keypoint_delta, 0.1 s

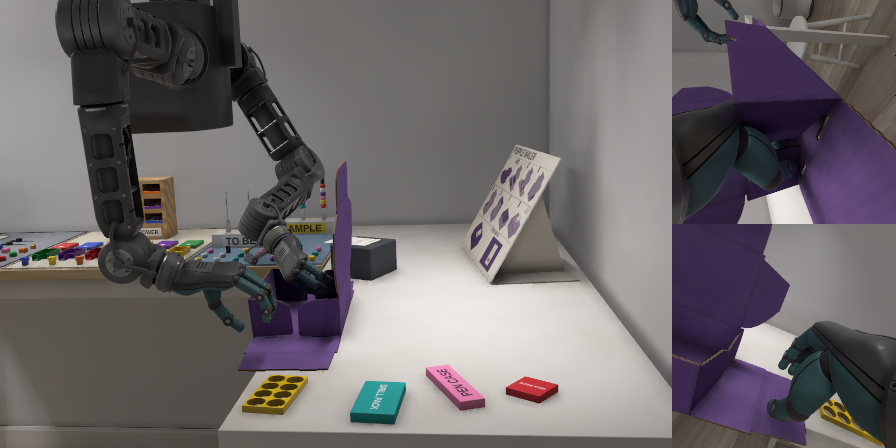R -151 352 1194, 50 85 16, 86 -47 -19, 43, tips 15 18 124, 21 76 126, 4 76 125, -12 77 122. L -38 398 1493, 78 62 1, 4 -6 100, 0, tips 16 -35 122, 21 -48 125, 5 -46 123, -12 -44 120. Base. Camera 422, -1 17 99, 100 5 0

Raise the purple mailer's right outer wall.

R468538476531489504527470495t500500500i500500500m500500500r500500500 L498506500501500500501500500t503473488i498519490m500506497r500501499 B500500500
